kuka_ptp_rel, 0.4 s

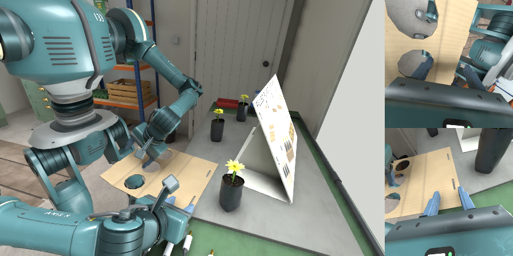R joints 29 21 -33 75 -93 75 -80, 472 -49 29, -7 84 -54, 100 9 1, 44. L joints 47 21 -77 101 -92 100 -8, 239 28 42, -61 -5 -79, -79 -6 62, 76. Torso joints 467. Base. Camera 650 -305 415, -45 76 -46, 85 52 3

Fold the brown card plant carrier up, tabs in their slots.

L: PTP_REL {A1 1.09, A2 1.20, A3 -4.84, A4 11.92, A5 -14.36, A6 -2.74, A7 9.66}
L: GRIP(84.4)
